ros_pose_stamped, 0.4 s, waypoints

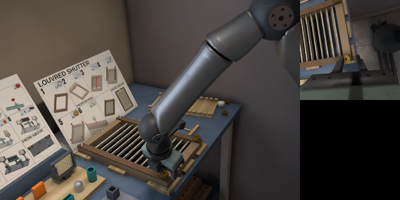R 487 115 872, 9 -36 -93, -99 10 -13, 38. Base. Camera 117 687 1459, 52 -72 -45, -83 -55 -8
pose: {position: {x: 0.4871, y: 0.1146, z: 0.8717}, orientation: {x: 0.650, y: -0.736, z: 0.168, w: 0.090}}
gripper: {position: 0.0376}
base: {forward: 0.0000, left: 0.0000, turn_left: 0.000}

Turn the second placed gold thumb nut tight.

pose: {position: {x: 0.4769, y: 0.0995, z: 0.8653}, orientation: {x: 0.664, y: -0.724, z: 0.165, w: 0.085}}
gripper: {position: 0.0383}
base: {forward: 0.0000, left: -0.0001, turn_left: 0.000}
